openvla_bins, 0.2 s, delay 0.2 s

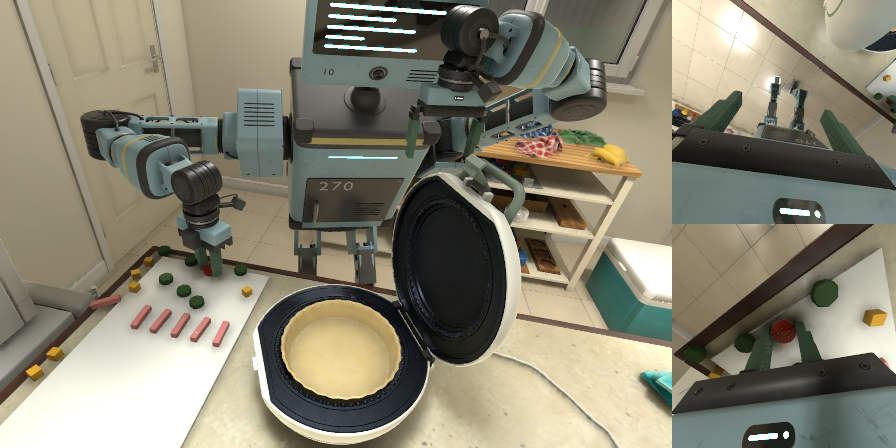R -278 95 822, -7 84 54, 85 33 -41, 33. L 200 -141 719, -7 83 55, -99 2 -16, 110. Base. Camera 571, 7 -83 -55

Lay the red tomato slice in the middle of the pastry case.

129 120 122 128 128 128 71 128 128 128 128 128 128 255 128 128 128
